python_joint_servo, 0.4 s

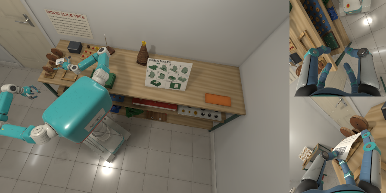R joints 51 61 -70 118 -17 -61 -80, 572 -241 964, 98 10 -19, -19 3 -98, 0, tips 0 -5 122, 76 0 121, 0 4 123, -81 0 120. L joints 74 44 -61 87 98 -76 5, 505 101 957, -4 -41 -91, -65 70 -29, 50, tips 0 32 123, 32 0 123, 0 -31 123, -32 0 123. Torso joints 438. Base. Camera -576 112 2176, 21 -39 -90, -83 -56 5
right.servo_j([0.887, 1.071, -1.229, 2.066, -0.303, -1.060, -1.389])
right.gripper.move(0.000)
right.move_thumb(0.000, -0.005, 0.122)
right.move_index(0.076, 0.000, 0.121)
right.move_middle(0.000, 0.004, 0.123)
right.move_ring(-0.081, 0.000, 0.120)
left.servo_j([1.286, 0.765, -1.070, 1.517, 1.714, -1.324, 0.081])
left.gripper.move(0.050)
left.move_thumb(0.000, 0.032, 0.123)
left.move_index(0.032, 0.000, 0.123)
left.move_middle(0.000, -0.031, 0.123)
left.move_ring(-0.032, 0.000, 0.123)
torso.move(0.438)
base.move(0.000, 0.000, 0.000)

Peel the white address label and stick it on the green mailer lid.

right.servo_j([0.925, 1.000, -1.264, 2.123, -0.300, -1.046, -1.440])
right.move_thumb(0.000, 0.005, 0.116)
right.move_middle(0.000, -0.012, 0.112)
right.move_ring(-0.085, 0.000, 0.117)
left.servo_j([1.287, 0.765, -1.070, 1.517, 1.714, -1.324, 0.082])
left.move_middle(0.000, -0.032, 0.123)
left.move_ring(-0.031, 0.000, 0.123)
